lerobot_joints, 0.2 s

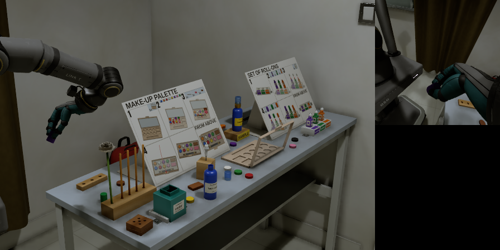R joints 53 33 53 98 10 96 -83, 337 13 275, -58 -6 -81, -11 99 0, 13, tips 13 27 104, 18 52 105, 3 54 105. Torso joints 561. Base. Camera 0 -1196 739, 50 79 -34, 85 -53 0
{"j1.pos": 52.6, "j2.pos": 32.7, "j3.pos": 52.8, "j4.pos": 98.2, "j5.pos": 10.2, "j6.pos": 96.1, "j7.pos": -82.7, "grip.pos": 16, "thumb_x.pos": 12.8, "thumb_y.pos": 27.2, "thumb_z.pos": 104.2, "index_x.pos": 17.5, "index_y.pos": 51.9, "index_z.pos": 105.2, "middle_x.pos": 3.5, "middle_y.pos": 53.7, "middle_z.pos": 104.8, "t1.pos": 560.6, "forward.pos": 0.0, "left.pos": 0.0, "turn_left.pos": 0.0}

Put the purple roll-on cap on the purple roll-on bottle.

{"j1.pos": 52.6, "j2.pos": 32.7, "j3.pos": 52.8, "j4.pos": 98.1, "j5.pos": 10.2, "j6.pos": 96.1, "j7.pos": -82.6, "grip.pos": 0, "thumb_x.pos": 14.2, "thumb_y.pos": 44.3, "thumb_z.pos": 98.1, "index_x.pos": 16.9, "index_y.pos": 40.5, "index_z.pos": 101.3, "middle_x.pos": 3.9, "middle_y.pos": 46.7, "middle_z.pos": 101.9, "t1.pos": 560.6, "forward.pos": 8.2, "left.pos": -65.6, "turn_left.pos": 6.2}
